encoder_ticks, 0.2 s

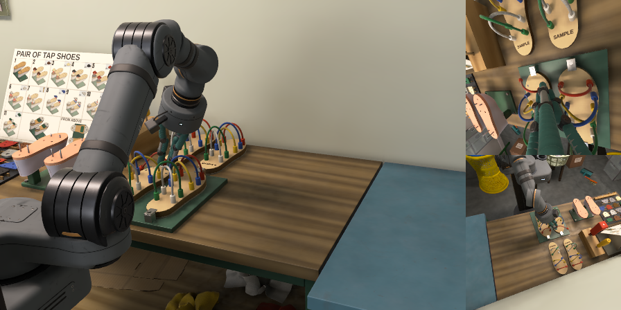R joints 80 -89 46 71 16 61 -54, 587 43 67, 17 45 -88, 50 -81 -32, 14. Torso joints 652. Base. Camera -461 -670 598, 82 42 -39, 43 -90 -6
2961,1041,2573,2861,2226,2740,1437,14,652,0,0,2048

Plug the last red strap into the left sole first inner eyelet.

2960,1041,2573,2861,2226,2741,1438,0,652,0,0,2048
